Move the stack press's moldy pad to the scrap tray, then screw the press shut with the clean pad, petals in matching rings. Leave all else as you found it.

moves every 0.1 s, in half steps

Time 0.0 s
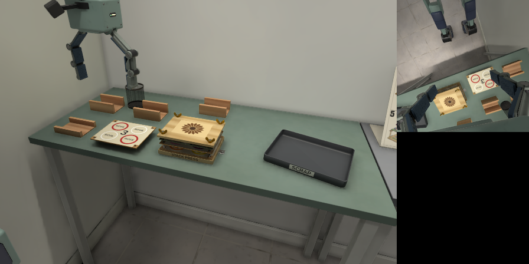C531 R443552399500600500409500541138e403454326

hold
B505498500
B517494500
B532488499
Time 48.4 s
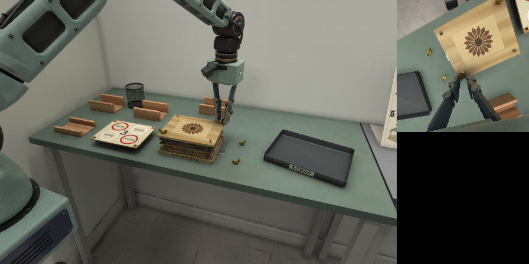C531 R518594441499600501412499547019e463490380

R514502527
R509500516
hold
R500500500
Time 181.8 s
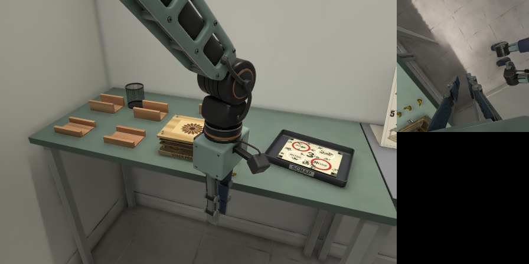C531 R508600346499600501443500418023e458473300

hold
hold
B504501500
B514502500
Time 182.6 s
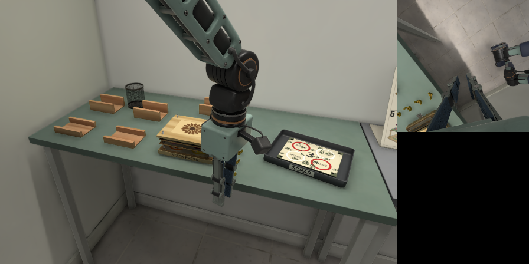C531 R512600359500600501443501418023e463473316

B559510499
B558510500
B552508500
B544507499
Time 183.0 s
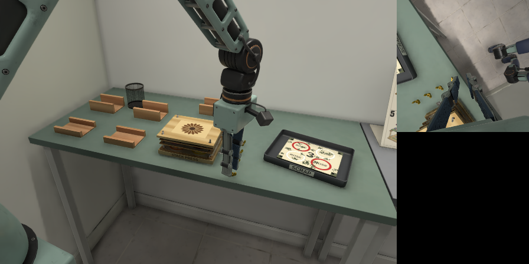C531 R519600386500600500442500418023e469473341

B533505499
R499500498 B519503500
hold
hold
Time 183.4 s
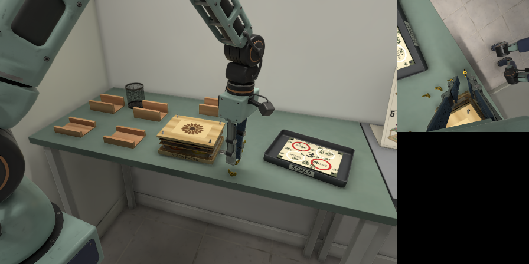C531 R522600396500600500442500418023e472473350

hold
hold
hold
hold
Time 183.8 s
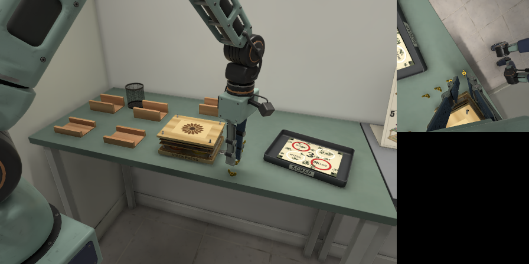C531 R522600395500600500442500418023e472473350

R499514498500504500500
R498530495500506500500
R498544495500506500500
R498546496500506500500
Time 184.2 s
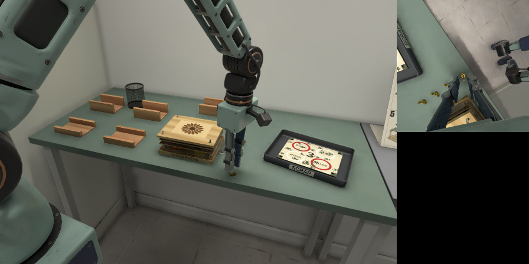C531 R522607394500600500439500421023e474475351

R499536498
R499524498500502500500
hold
hold
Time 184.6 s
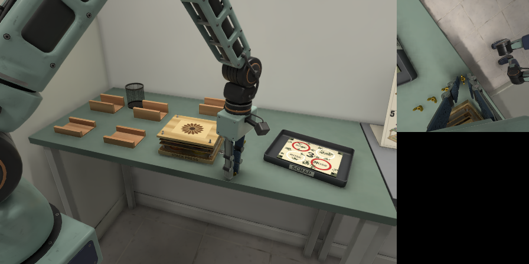C531 R521611394500600500438500422023e476478353

R500500500500500500490
R500500500500500500477
hold
hold
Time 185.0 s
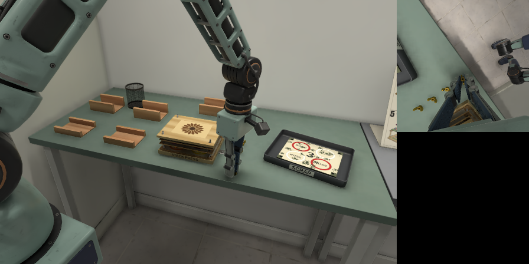C531 R521611394500600500438500422011e476478353

hold
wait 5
R501502497
hold
hold
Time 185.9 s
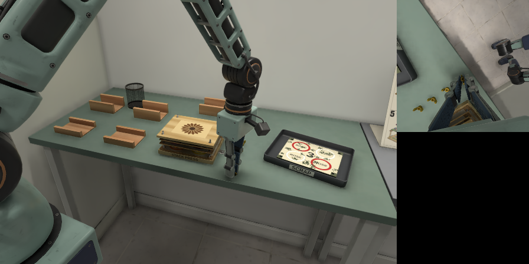C531 R522611394500600500438500422011e476478353

hold
R500492500
R500478500
R500456500
R498436501
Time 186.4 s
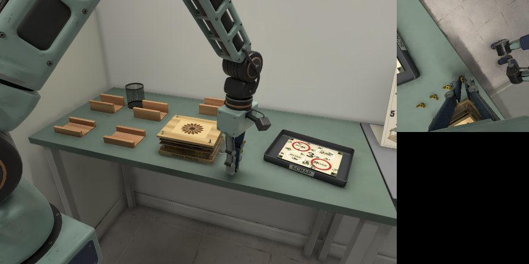C531 R522606393500600500438500422011e474475351

R495424502
R488420507
R470434517
R453454527
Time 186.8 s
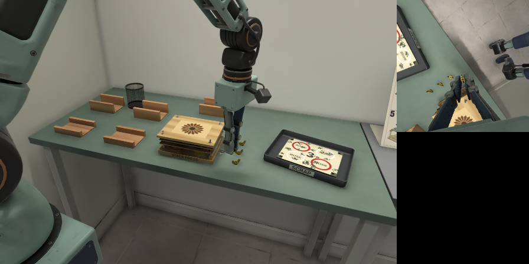C531 R518590395500600501438500422011e467468346

R434476538
R422490545
R414498549
R414500547
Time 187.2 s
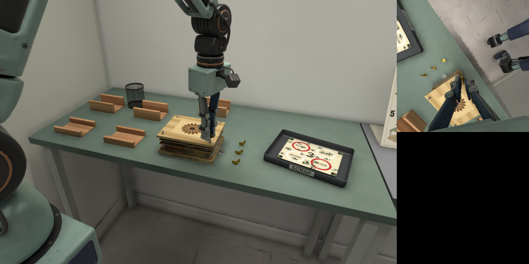C531 R502587404500600500438500422011e459466348

R413500549
R411500550
R413502549
R416502548
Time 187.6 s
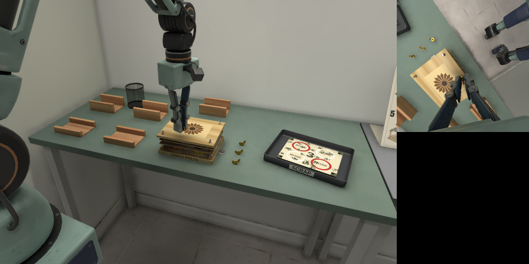C531 R483587415500600500438500422011e452465351

R430512540
R447522528
R472518515
hold
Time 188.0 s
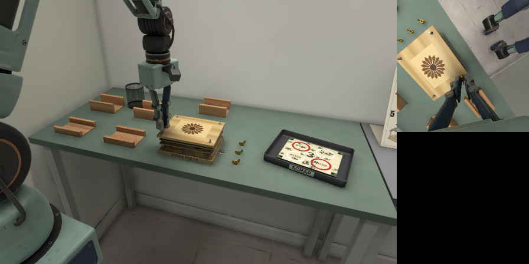C531 R471590421500600500438500421011e449466356

hold
hold
R500502500
R502506499
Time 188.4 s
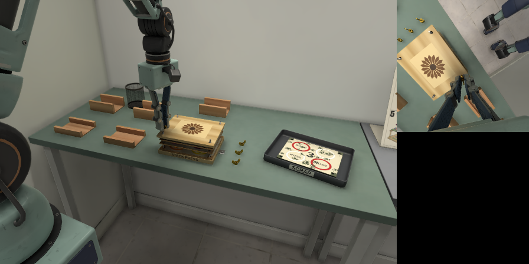C531 R471590421499600500438500422011e449466356

R503510497
R503510497
R502510499
R500512500
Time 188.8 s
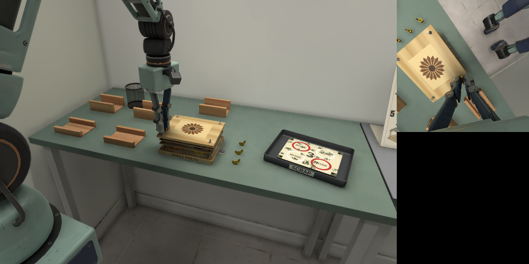C531 R471592421499600500438500422011e449467356

R500516500
R500518500500508500500
R500518500500546500500
R500518500498588501500
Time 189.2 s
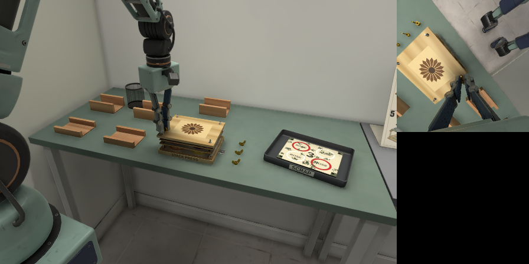C531 R471592421499600501433500426011e449467357

R500516500498608501500e471506519
R500514500500612500500
R498514501500614500500
R499514503500606500500
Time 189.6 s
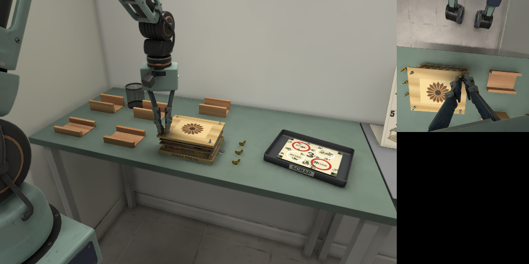C531 R472592420499600501400499496010e443467359

R497514503500566500500
R497514503500524500500
hold
hold
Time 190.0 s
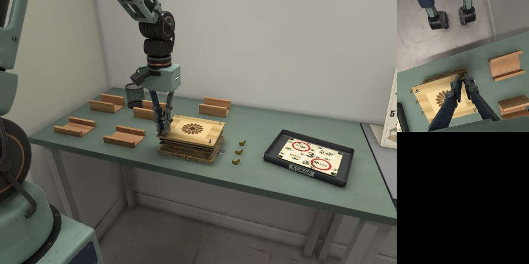C531 R472592420499600500406499535010e441467360

R497508503
R497502503
R497494503
R497486503500492500500
